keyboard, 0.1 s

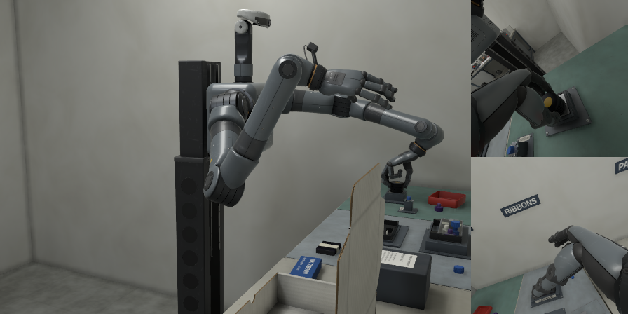R 344 46 1202, 74 51 44, 58 -14 -80, 96, tips 17 -13 122, 29 106 123, 6 107 125, -18 107 121. L 604 389 1720, 0 100 1, 96 0 -29, 40, tips 17 -18 123, 26 -75 124, 6 -75 124, -13 -41 63. Base. Camera 1232, 0 17 99, 100 0 0

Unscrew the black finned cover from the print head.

L> q3 x15 ring 0 0 -2
